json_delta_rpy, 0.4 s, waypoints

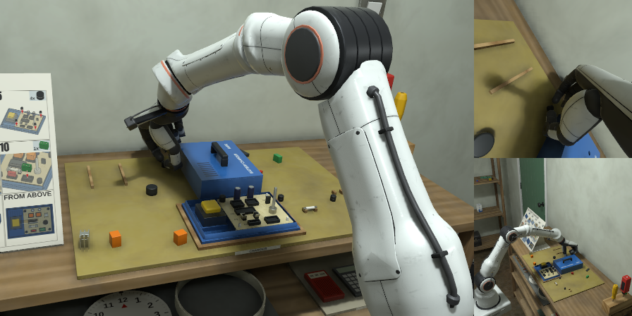R 805 -37 833, 2 -30 -95, 100 7 0, 8, tips 24 46 155, 25 88 157, 9 62 105, -14 57 94, -30 56 85. Base. Camera -108 389 1310, 75 -52 -41, -53 -84 9

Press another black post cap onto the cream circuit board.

{"arm": {"position": {"x": -0.3, "y": 0.0, "z": 0.0}, "grip": 0.01, "thumb": {"thumb_x": 0.0, "thumb_y": 4.0, "thumb_z": 0.0}, "index": {"index_x": 0.0, "index_y": -4.0, "index_z": 0.0}, "middle": {"middle_x": 0.0, "middle_y": 0.1, "middle_z": 0.3}, "ring": {"ring_x": -0.1, "ring_y": 0.1, "ring_z": 0.2}, "little": {"little_x": -0.1, "little_y": -0.1, "little_z": -0.6}}}
